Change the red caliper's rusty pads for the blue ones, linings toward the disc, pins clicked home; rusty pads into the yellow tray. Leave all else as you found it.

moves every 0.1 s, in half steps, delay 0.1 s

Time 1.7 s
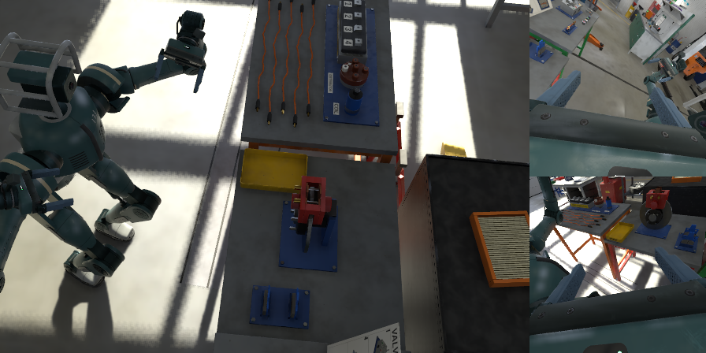C557 R377836453582534546551492414110e318886400 L448812528482528406407465508110e452867607

hold
E497510
E489535
E479566
E473588
E472589
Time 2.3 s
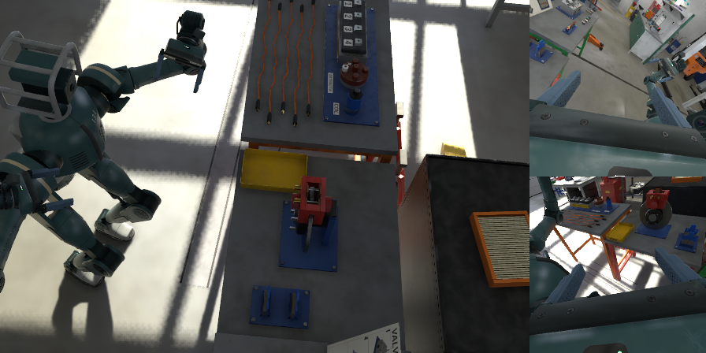C557 R377836453582534546551492414110e318886400 L448812528482528406407465508110e452867607

E480566
hold
hold
hold
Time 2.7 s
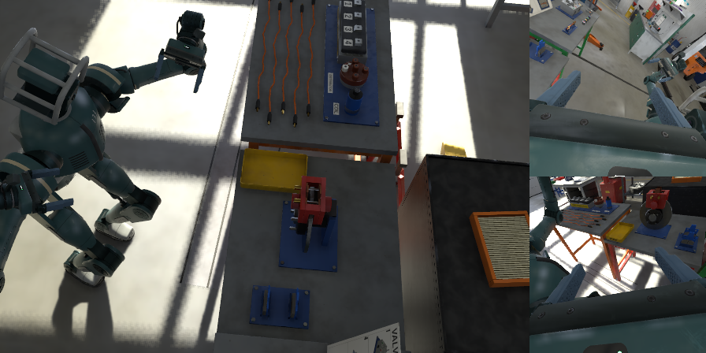C557 R377836453582534546551492414110e318886400 L448812528482528406407465508110e452867607

hold
hold
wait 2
R500496500 L500496500
R500486500e500486500 L500486500e500486500
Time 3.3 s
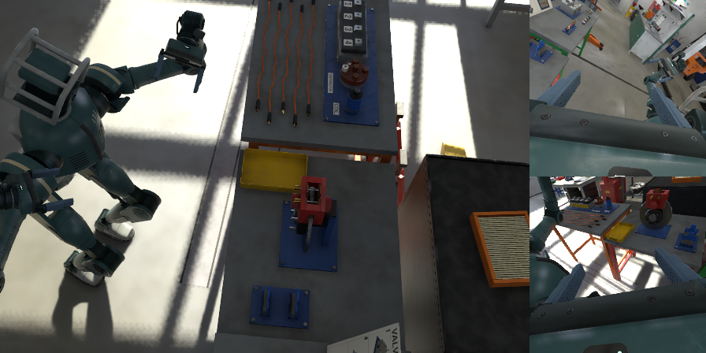C557 R377836453582534546551492414110e318886400 L448812528482528406407465508110e452867607

R500472500e502472499 L500472500e500472500
R500460500e498460501 L500460500e500460500
R500450500e494450500 L500452500e501452498
R500444500e492442500 L500444500e501446496
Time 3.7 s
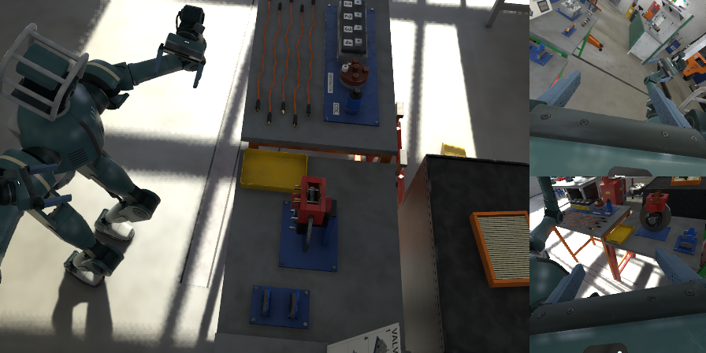C557 R377829453582534546551492414110e317881400 L448806528482528406407465508110e452862606

R500450500e498450499 L500450500e499450498
R500462500e502462499 L500462500e500462500
R500464500e500464500 L500464500e500464500
R500462500e498464501 L500462500e500462500
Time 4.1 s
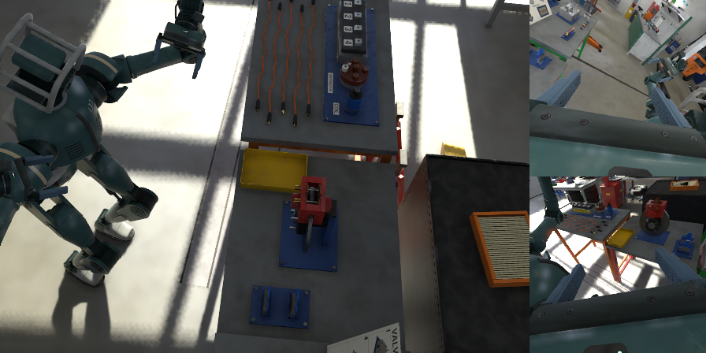C557 R377820453582534546551492414110e316870400 L448796528482528406407465508110e452852606

R500460500e500460500 L500458500e500460500
R500462500e502462499 L500462500e500462500
R500464500e500464500 L500464500e500464500
R500466500e500466500 L500466500e501466502
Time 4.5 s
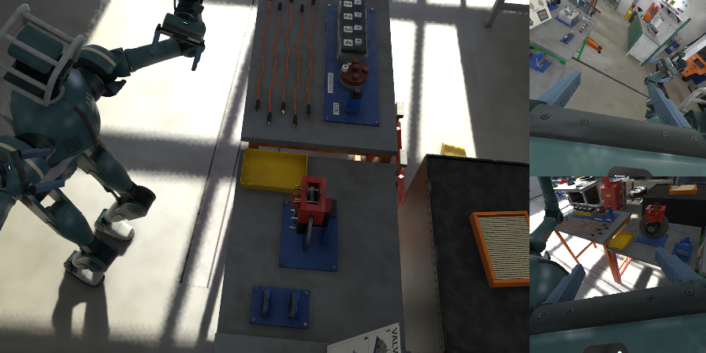C557 R377810453582534546551492414110e316860400 L448787528482528406407465508110e452842606

R500464500e502464499 L500464500e501464502
R500464500e502464499 L500464500e500464500
R500466500e502468499 L500466500e500466500
R500466500e500466500 L500466500e500466500
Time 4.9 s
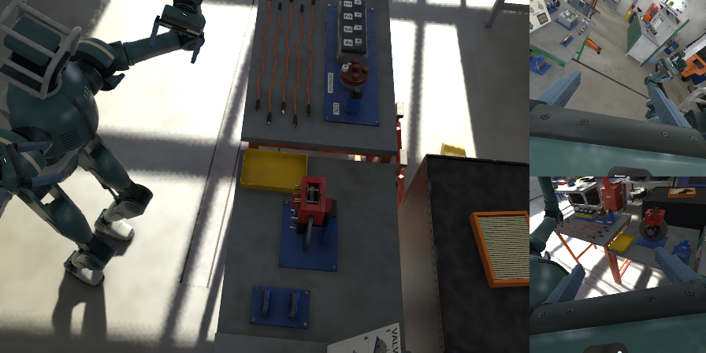C557 R377804453582534546551492414110e316854400 L448780528482528406407465508110e452836606

R500466500e500466500 L500466500e501466502
R500468500e504470501 L500468500e499468502
R500476500e513480501 L500476500e500474506
L500488500
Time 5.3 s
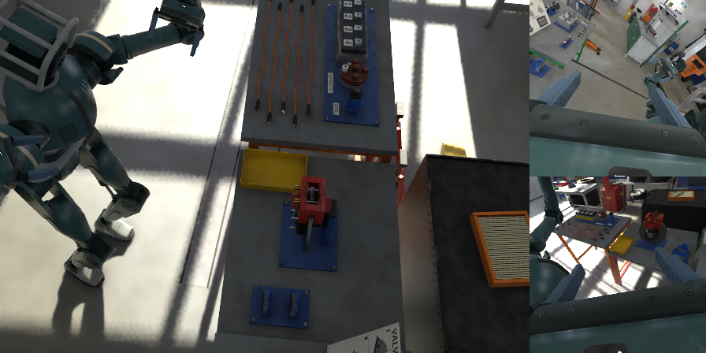C557 R377797453582534546551492414110e317847400 L448773528482528406407465508110e452828606

hold
hold
hold
hold
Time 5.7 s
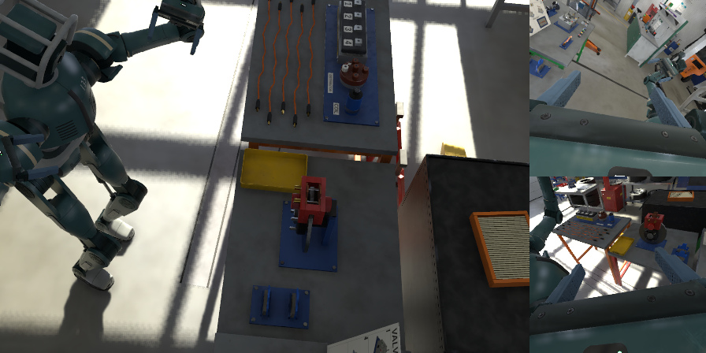C557 R377797453582534546551492414110e318847400 L448773528482528406407465508110e452828607

hold
B505498505
B514494513
B526490524
B537487534
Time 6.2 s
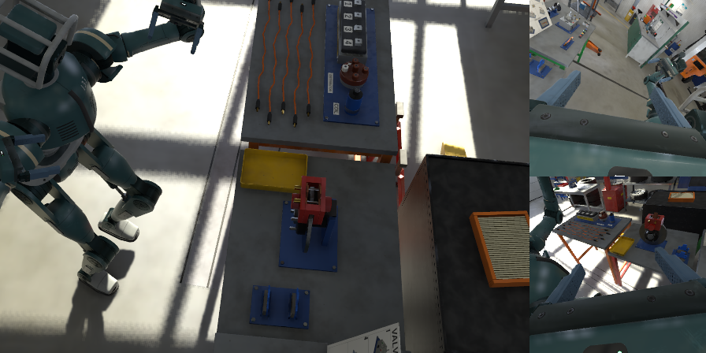C557 R379796452582534547552492415110e321846398 L449772528483527405406465506110e452828606

B547484543
B554481549
B560479554
B563478558
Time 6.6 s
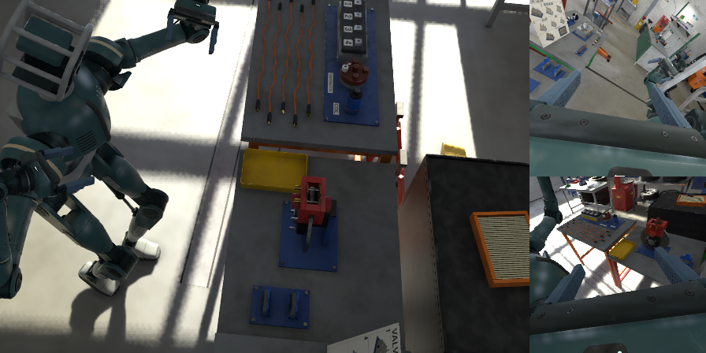C557 R403796443576534556562492422110e351846383 L463773527494528404406465495110e457828605

B565478560
B563478558
B560479555
B555481550
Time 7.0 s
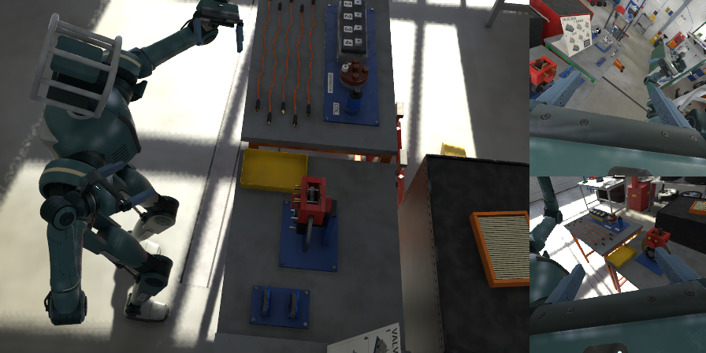C557 R443797435564534569575492435110e408846365 L486773529513528405409465478110e466828604

B547484544
B538487535
B528490526
B517493516
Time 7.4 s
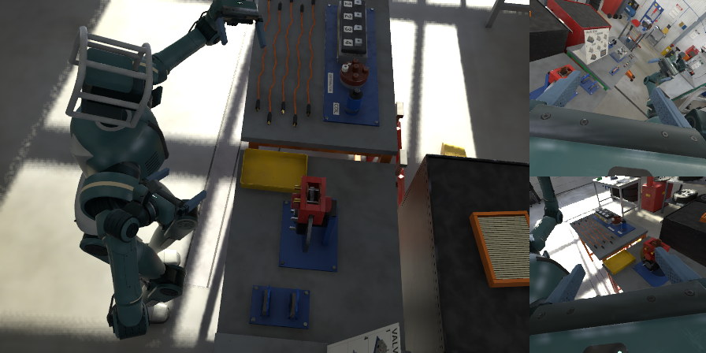C557 R469797434555534577583492444110e439846361 L500773532524528407412465467110e470828605

hold
hold
hold
hold
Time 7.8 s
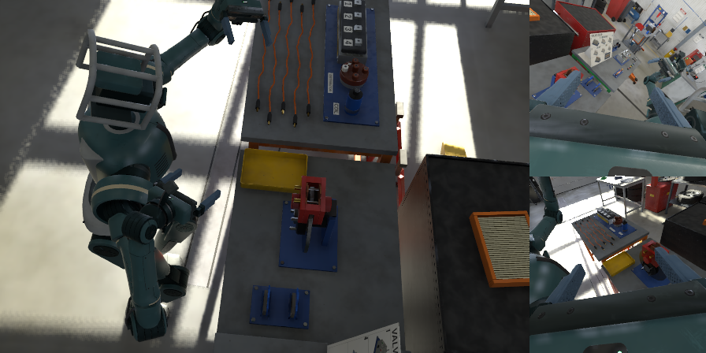C557 R472796434553534578584492446110e442846360 L502773533526528407413465466110e471828605

hold
hold
hold
E495502
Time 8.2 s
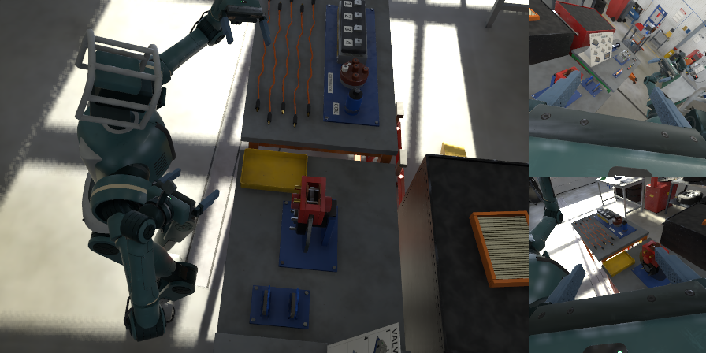C557 R472796434553534578584492446110e442846360 L502773533526528407413465466110e470828605

E477512
E452526
E433536
E433536
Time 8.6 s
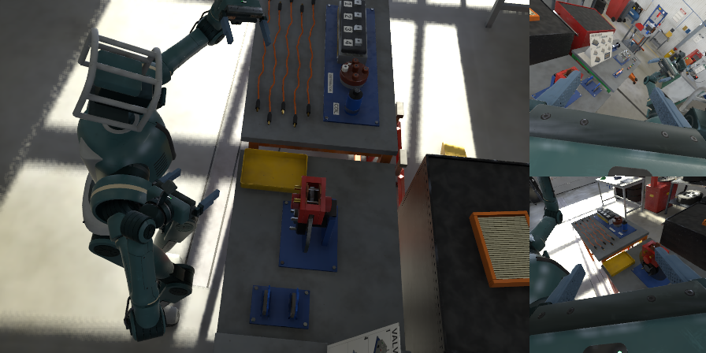C557 R472796434553534578584492446110e442846360 L502773533526528407413465466110e470828605

E453525
hold
hold
hold
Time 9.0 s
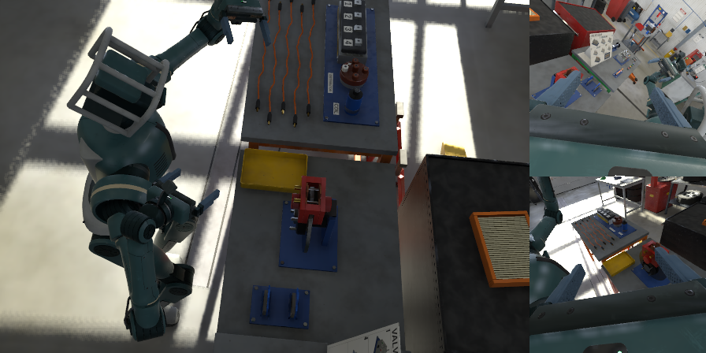C557 R472796434553534578584492446110e442846360 L502773533526528407413465466110e470828605

hold
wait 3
L503504496502498502500
L512514484505496507500
L522526469508494513500
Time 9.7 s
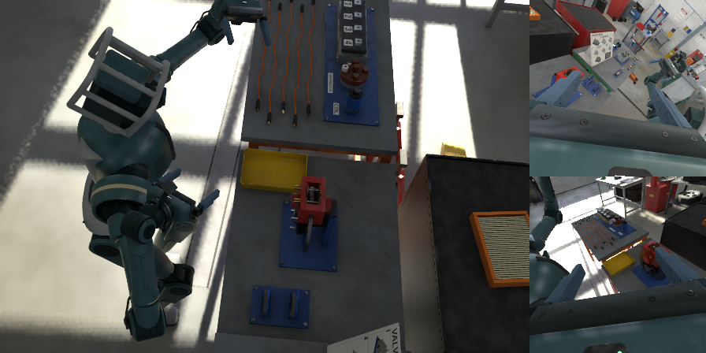C557 R472796434553534578584492446110e442846360 L502773532526529408414464464110e471828605

L532542451513490519500
L538556438517484522500
L541570428522480525500
L544582420526476527500
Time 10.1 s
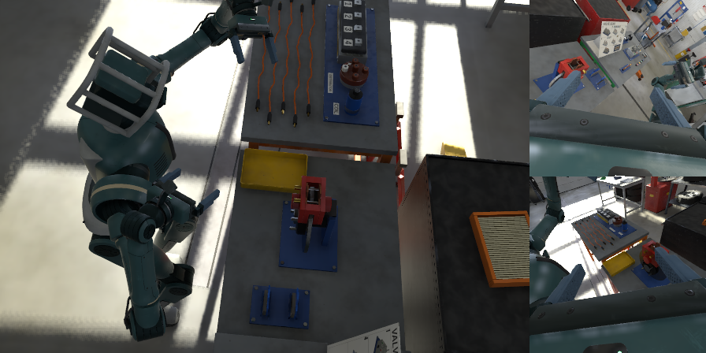C557 R472796434553534578584492446110e442846360 L509783521529542414423457453110e474826601

L545594415529472524500
L541604414531466522500
L537610416533462518500
L532614421534462512500
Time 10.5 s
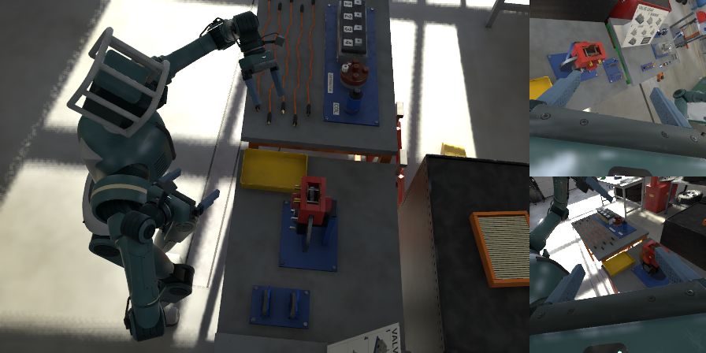C557 R472796434553534578584492446110e442846360 L518803503536564432444457429110e480822593

L527614428533460504500e529474442
L522612439530460496500e524470438
L519604449527462488500e520472441
L517596459524466483500e518474437
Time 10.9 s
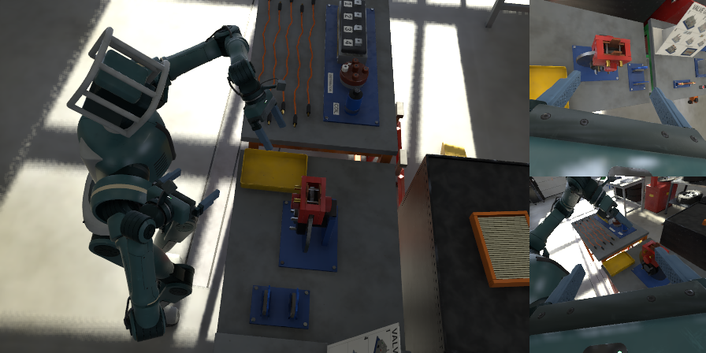C557 R472796434553534578584492446110e442846360 L524826489551577461468475409110e487816580

L512586468521470479500e512470442
L509576477517476476500e509472446
L508562483513480474500e506474451
L508552487509484475500e504480455
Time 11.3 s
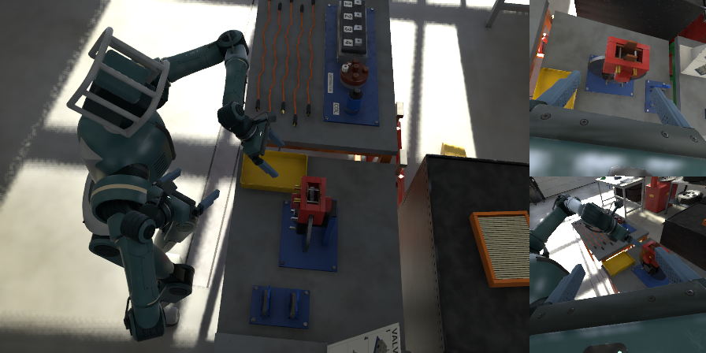C557 R472796434553534578584492446110e442846360 L527844482568571484485492401110e490811568

L507542491507490479500e503486461
L503532494506494481500e502488467
L502524498504496485500e499486476
L502516498503498490500e500492482
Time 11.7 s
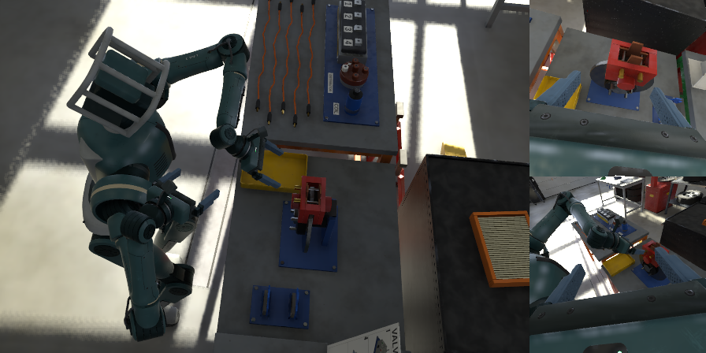C557 R472796434553534578584492446110e442846360 L528852481579560493491499400110e490807560

L502508500501498494500e501498492
L500504500e501502496
hold
hold
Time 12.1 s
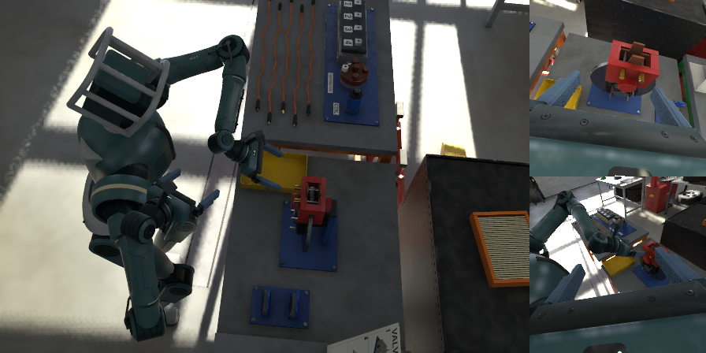C557 R472796434553534578584492446110e442846360 L528854480582557494493500400110e490806557

L502502498500500500460
L506506497500500500460
L512514496500500500460
L515518494500502500460
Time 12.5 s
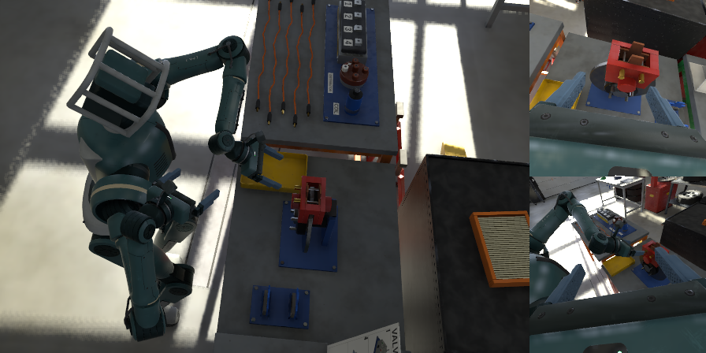C557 R472796434553534578584492446110e442846360 L529855480582557494493500400092e491807557

L517522494500502500460
L517522494500500500460
L519524493500500500460
L519524491500500500464
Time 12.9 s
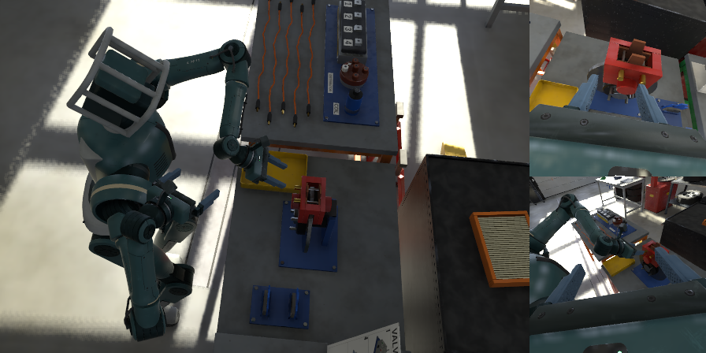C557 R472796434553534578584492446110e442846360 L533859479582557494492500400056e492810556

L519522491
L517522492
L519522491500502500500
L519522493
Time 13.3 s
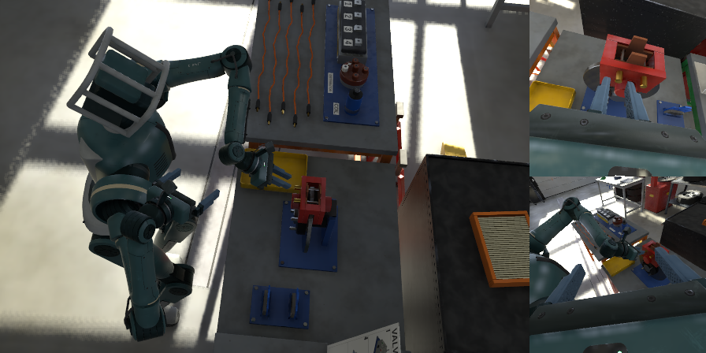C557 R472796434553534578584492446110e442846360 L537864477582557493492500400024e493814553

L520522495
L520518497e501506494
L522516497
L520514497
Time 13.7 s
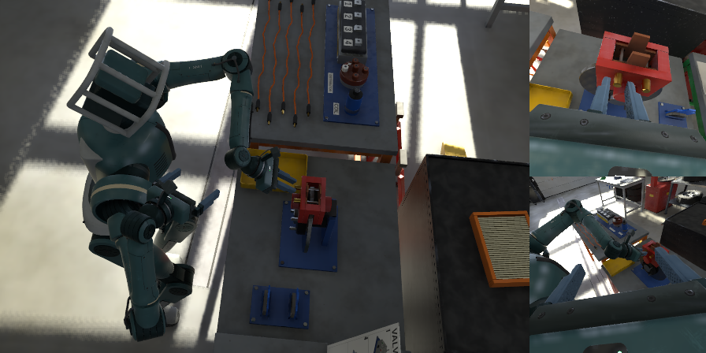C557 R472796434553534578584492446110e442846360 L541868476582557493492500400024e493816552

L516510498
L510506499
L504504499
hold
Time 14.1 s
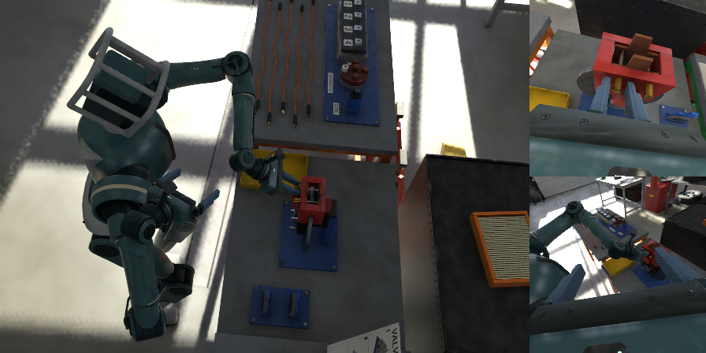C557 R472796434553534578584492446110e442846360 L544870476582557493492500400024e494817551

hold
L500500500500500500476
hold
hold
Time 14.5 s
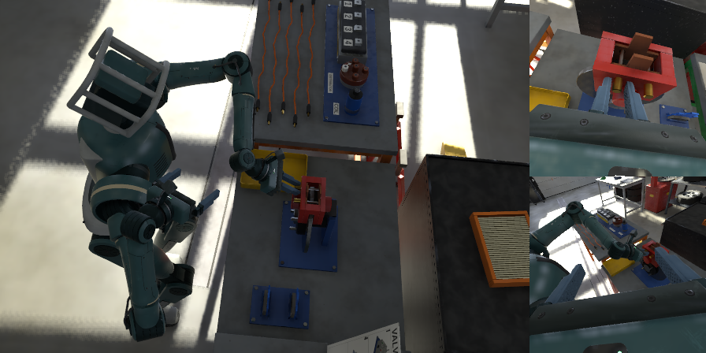C557 R472796434553534578584492446110e442846360 L544870476582557493492500400017e494817551

L500498500
hold
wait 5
L494498501
L488498502
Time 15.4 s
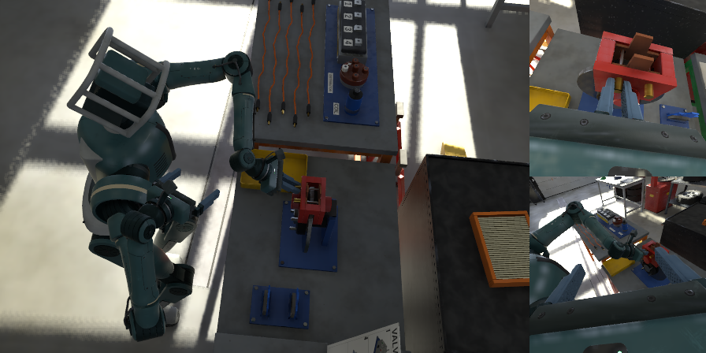C557 R472796434553534578584492446110e442846360 L544870476581558493492500400013e494817552

L478498501
L464498501
L454496502
L452496502
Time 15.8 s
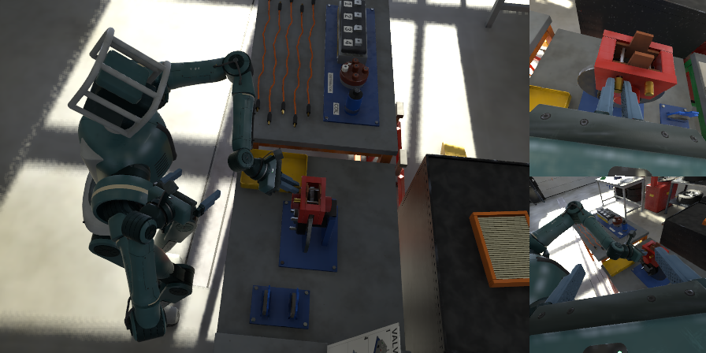C557 R472797434553534578584492446110e442846360 L541870476582557493492500400013e494817552

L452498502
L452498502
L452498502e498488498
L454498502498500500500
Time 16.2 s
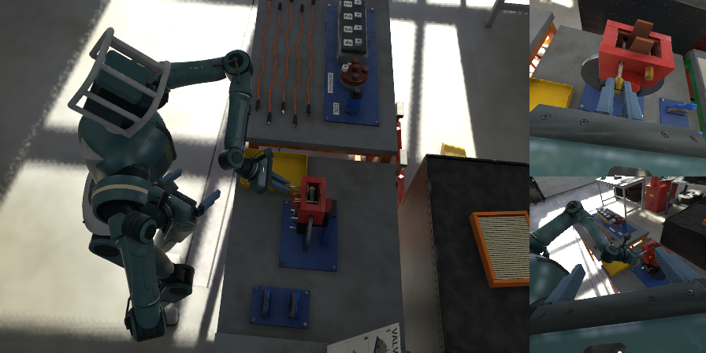C557 R472797434553534578584492446110e442846360 L535870477582557493492500400013e494817553

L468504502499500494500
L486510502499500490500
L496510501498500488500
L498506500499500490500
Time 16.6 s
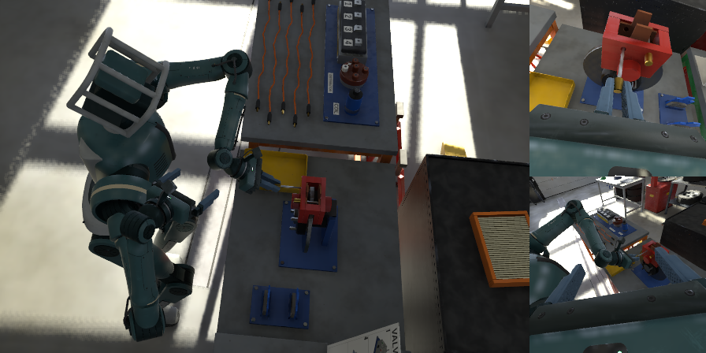C557 R472796434553534578584492446110e442846360 L528871477584554493492500400014e493816551

hold
hold
hold
L502504500
L506504499
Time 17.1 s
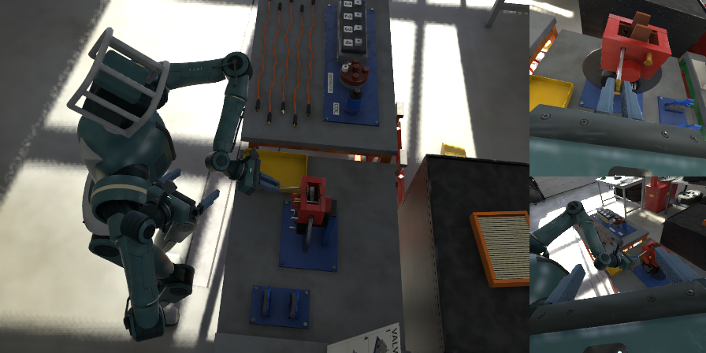C557 R472796434553534578584492446110e442846360 L528871477586550492492499400013e494817551

hold
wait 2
L508504499
L512504498
hold
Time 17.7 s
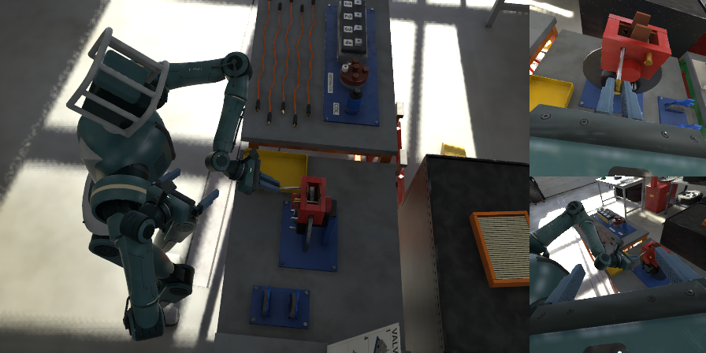C557 R472796434553534578584492446110e442846360 L528871477586550492492499400013e494817551

hold
hold
L514504500
L516504500
L518504500
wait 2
L520504499
L522504499
L524504499
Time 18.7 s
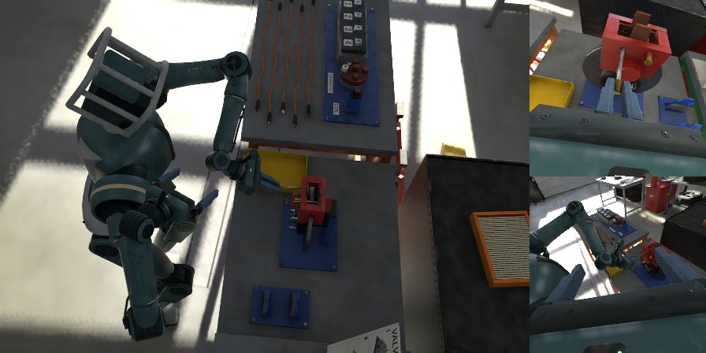C557 R471796434553534578584492446110e442846360 L528871477586551492491500400013e494817551

hold
hold
L516504500
L512504500
L506504501
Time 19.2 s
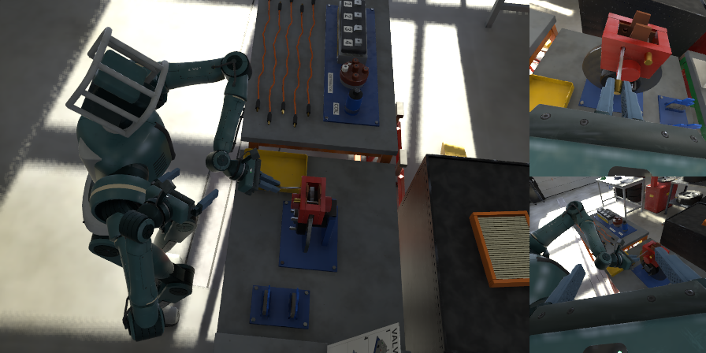C557 R472796434553534578584492446110e442846360 L528871477586551492491500400013e494817551

L500502500
hold
hold
hold
L500504500500500500513
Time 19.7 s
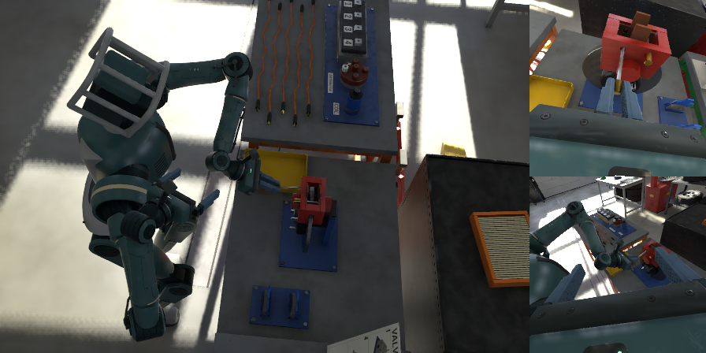C557 R472796434553534578584492446110e442846360 L528871477586550492492499400013e494817551

hold
hold
L500498500
L502494500
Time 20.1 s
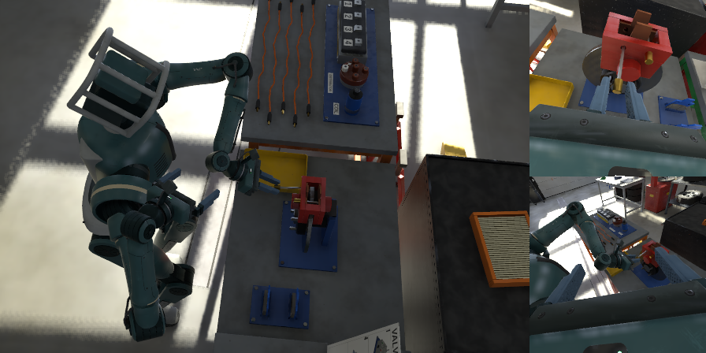C557 R472796434553534578584492446110e442846360 L528872477586550492492499400026e494818551

L508484501501500504500
L518474496501500508500
L527464488502500512500
L533468473503500510500e496478482
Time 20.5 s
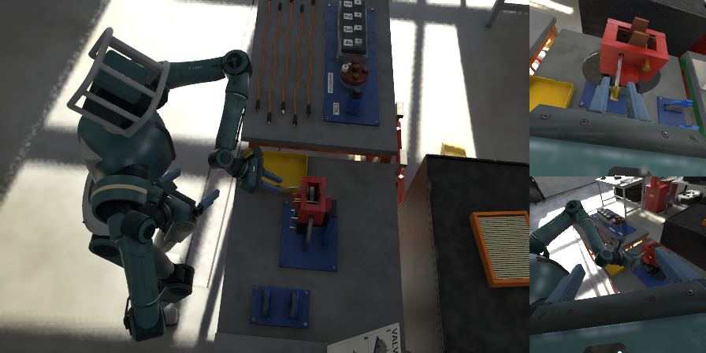C557 R472796434553534578584492446110e442846360 L531867476583555493492500400026e493815552

L539482457503498506500
L539498446500500502500
L538510451
L532518466
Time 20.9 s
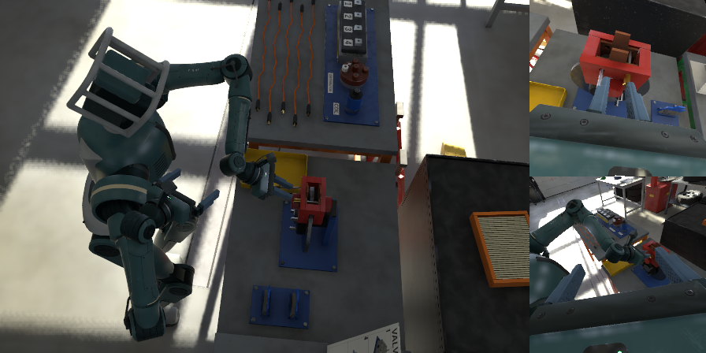C557 R472796434553534578584492446110e442846360 L538865468582557494492500400026e493814545

L522524481
L515526494
L510520499
L504512499
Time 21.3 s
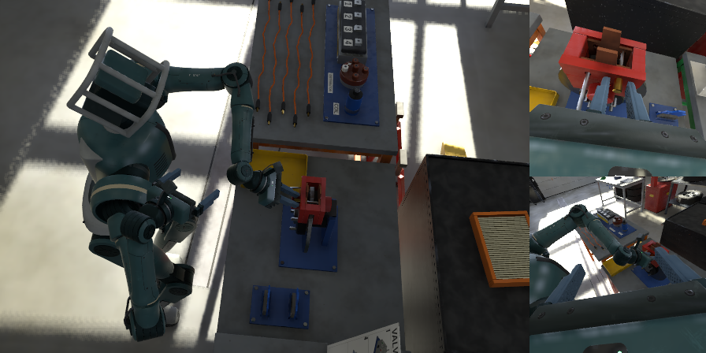C557 R472796434553534578584492446110e442846360 L543870464582557494492500400026e494818540

hold
hold
L500500500500500500475
hold
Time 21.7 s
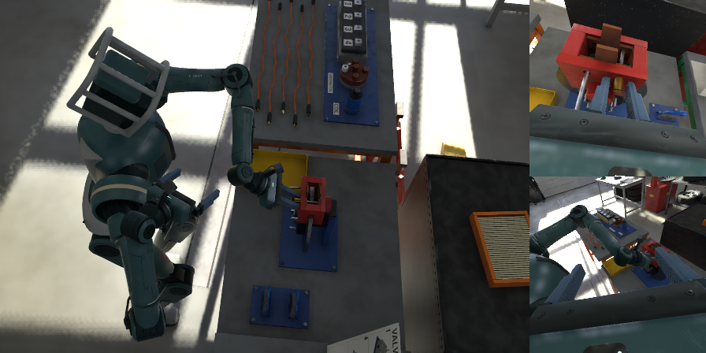C557 R472796434553534578584492446110e442846360 L543871464582557493492500400026e494819540

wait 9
L500502500
hold
hold
L494500501
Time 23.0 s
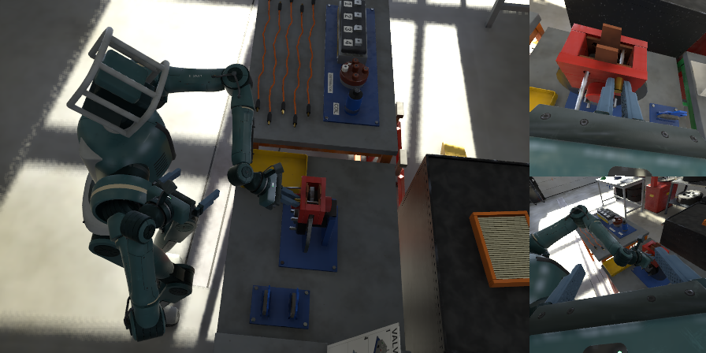C557 R472796434553534578584492446110e442846360 L543871464582557493492500400013e494819540

L490500501
L478500501
L466500502
L456500504
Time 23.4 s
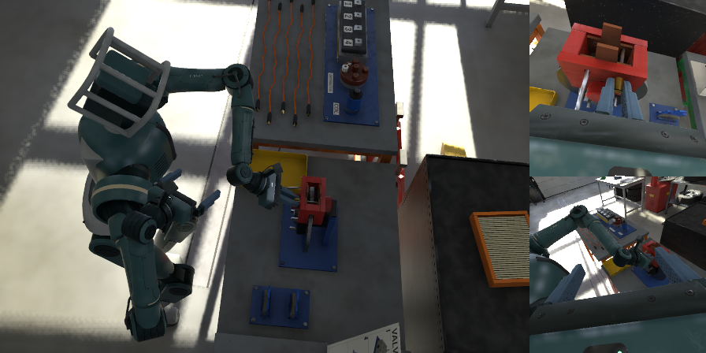C557 R472797434553534578584492446110e442846360 L541871464582556493492500400013e494819540

L454498502
L452498502
L452498502e497488496
L452498502500500502500
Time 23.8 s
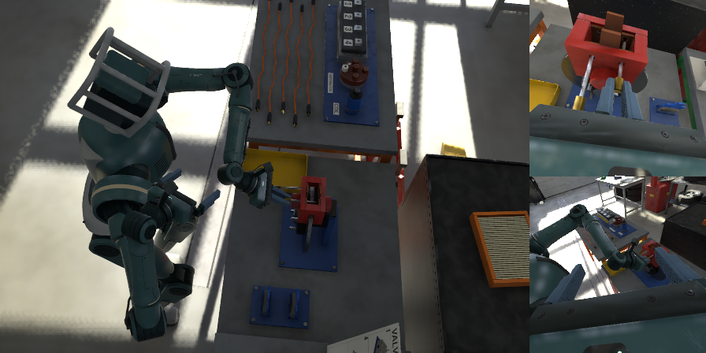C557 R472797434553534578584492446110e442846360 L535871465582557493492500400013e494819541

L456498502
L474502501499500496500
L488506502499500490500
L494508501498500488500
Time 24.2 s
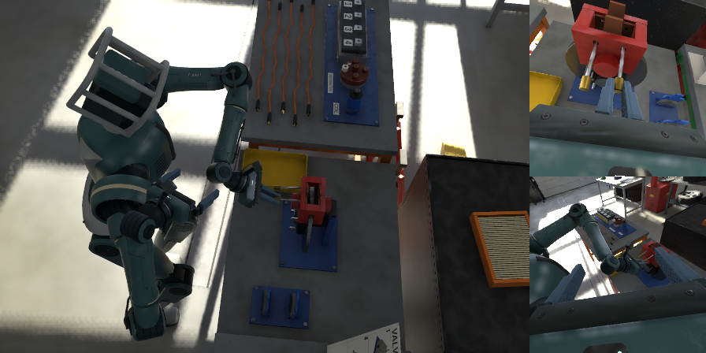C557 R472796434553534578584492446110e442846360 L527871465583555493492500400013e493817540

L498506500499500490500
L500504498499500494500
hold
hold
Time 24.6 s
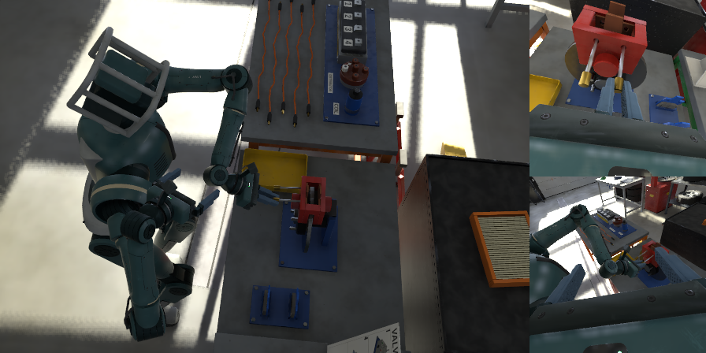C557 R472796434553534578584492446110e442846360 L527872465586550493492500400013e493818538

hold
L500498500500500500513
hold
hold
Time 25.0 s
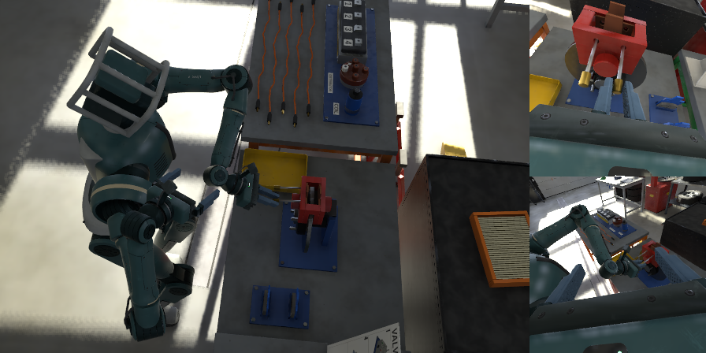C557 R472796434553534578584492446110e442846360 L527872465586550493492500400022e493818538

hold
L502494500500500502500
L504484499501500504500
L512466502501500508521
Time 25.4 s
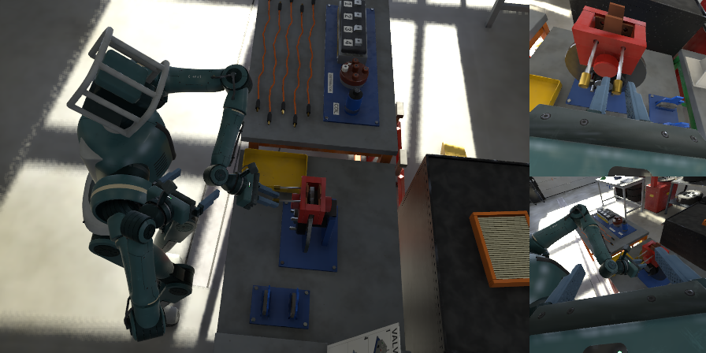C557 R472796434553534578584492446110e442846360 L527871465585551493492500400026e493817539

L523452503502500512500
L542450511501500510500
L563462518501500506500
L575476520e499492526
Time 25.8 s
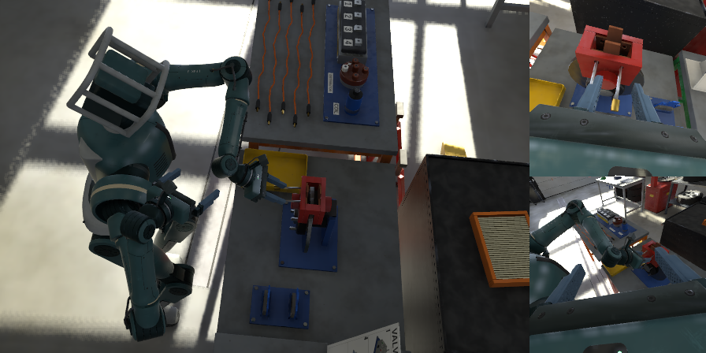C557 R472796434553534578584492446110e442846360 L533862466582557494492500400047e493814542

L573490517e500498518
L562500510e501504508
L549512504
L534514500
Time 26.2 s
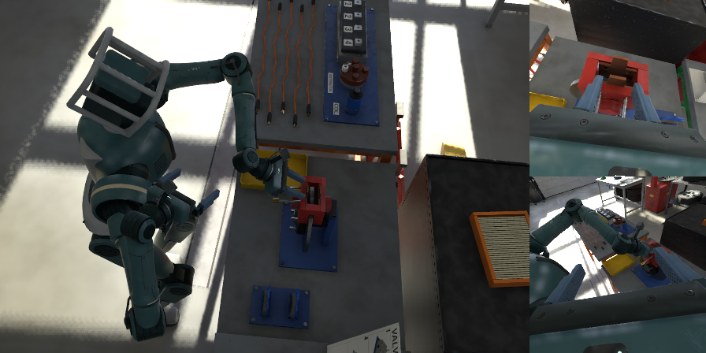C557 R472796434553534578584492446110e442846360 L548860469582557494492500400047e493813546

L522512499
L512506498
hold
hold
